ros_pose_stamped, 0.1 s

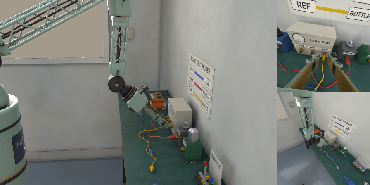R 781 310 71, 75 1 -67, 2 -100 1, 36. Base. Camera 506 -1045 708, 9 94 -32, 100 -10 1
pose: {position: {x: 0.7807, y: 0.3099, z: 0.0714}, orientation: {x: 0.913, y: 0.010, z: 0.408, w: 0.000}}
gripper: {position: 0.0364}
base: {forward: 0.0000, left: 0.0000, turn_left: 0.000}

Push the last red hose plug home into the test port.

pose: {position: {x: 0.7696, y: 0.3124, z: 0.0852}, orientation: {x: 0.913, y: 0.016, z: 0.407, w: -0.002}}
gripper: {position: 0.0363}
base: {forward: 0.0001, left: 0.0000, turn_left: 0.000}
